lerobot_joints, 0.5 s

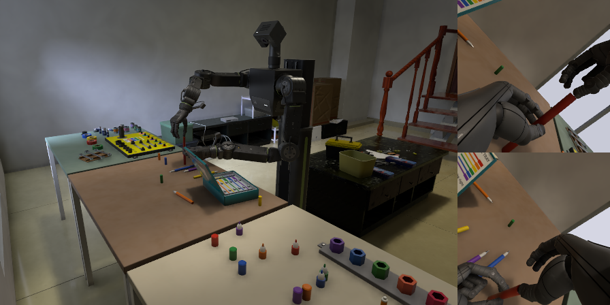R joints 94 6 -101 73 69 -56 52, 595 89 152, -3 -1 -100, 91 42 -3, 26, tips 12 20 104, 20 58 105, 6 59 105, -8 34 55, -18 33 50. L joints 4 13 -25 99 -53 -18 157, 574 84 76, 69 -73 1, -73 -69 4, 7, tips 12 -30 104, 20 -49 105, 5 -49 105, -9 -36 47, -18 -35 42. Torso joints 661. Base. Camera 949 1436 517, -39 -87 -31, -91 41 0
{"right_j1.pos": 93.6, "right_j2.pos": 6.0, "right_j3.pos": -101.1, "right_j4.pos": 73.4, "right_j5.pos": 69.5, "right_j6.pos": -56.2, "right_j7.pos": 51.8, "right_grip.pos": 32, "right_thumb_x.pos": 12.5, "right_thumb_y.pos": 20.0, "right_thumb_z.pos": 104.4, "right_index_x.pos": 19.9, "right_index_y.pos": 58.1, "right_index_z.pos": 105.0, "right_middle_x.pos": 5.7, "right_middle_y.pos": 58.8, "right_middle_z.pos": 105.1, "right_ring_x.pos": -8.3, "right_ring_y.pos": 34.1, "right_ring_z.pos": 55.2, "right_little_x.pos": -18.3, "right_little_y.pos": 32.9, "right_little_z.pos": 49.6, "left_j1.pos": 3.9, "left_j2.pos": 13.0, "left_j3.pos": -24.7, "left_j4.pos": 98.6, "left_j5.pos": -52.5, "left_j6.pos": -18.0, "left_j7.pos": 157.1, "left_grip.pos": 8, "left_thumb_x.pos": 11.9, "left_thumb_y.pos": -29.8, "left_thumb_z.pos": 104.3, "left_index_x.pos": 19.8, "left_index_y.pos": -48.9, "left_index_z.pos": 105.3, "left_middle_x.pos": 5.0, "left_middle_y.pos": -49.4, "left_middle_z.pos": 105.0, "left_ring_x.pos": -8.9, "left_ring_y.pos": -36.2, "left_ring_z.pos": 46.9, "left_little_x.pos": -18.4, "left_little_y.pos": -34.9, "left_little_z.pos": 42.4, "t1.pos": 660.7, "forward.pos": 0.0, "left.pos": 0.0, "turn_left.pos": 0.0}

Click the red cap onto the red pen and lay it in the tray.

{"right_j1.pos": 98.2, "right_j2.pos": 7.4, "right_j3.pos": -100.1, "right_j4.pos": 76.2, "right_j5.pos": 72.0, "right_j6.pos": -58.8, "right_j7.pos": 52.7, "right_grip.pos": 31, "right_thumb_x.pos": 13.5, "right_thumb_y.pos": 21.0, "right_thumb_z.pos": 105.1, "right_index_x.pos": 19.9, "right_index_y.pos": 57.9, "right_index_z.pos": 104.9, "right_middle_x.pos": 5.8, "right_middle_y.pos": 58.9, "right_middle_z.pos": 105.0, "right_ring_x.pos": -8.4, "right_ring_y.pos": 34.0, "right_ring_z.pos": 54.9, "right_little_x.pos": -18.1, "right_little_y.pos": 33.0, "right_little_z.pos": 49.6, "left_j1.pos": 4.2, "left_j2.pos": 14.2, "left_j3.pos": -25.7, "left_j4.pos": 100.2, "left_j5.pos": -50.8, "left_j6.pos": -19.6, "left_j7.pos": 156.2, "left_grip.pos": 0, "left_thumb_x.pos": 13.2, "left_thumb_y.pos": -42.8, "left_thumb_z.pos": 100.0, "left_index_x.pos": 19.1, "left_index_y.pos": -41.8, "left_index_z.pos": 103.3, "left_middle_x.pos": 4.6, "left_middle_y.pos": -42.3, "left_middle_z.pos": 101.9, "left_ring_x.pos": -8.6, "left_ring_y.pos": -36.0, "left_ring_z.pos": 46.8, "left_little_x.pos": -18.1, "left_little_y.pos": -35.0, "left_little_z.pos": 42.4, "t1.pos": 660.3, "forward.pos": 0.0, "left.pos": 0.1, "turn_left.pos": 0.0}
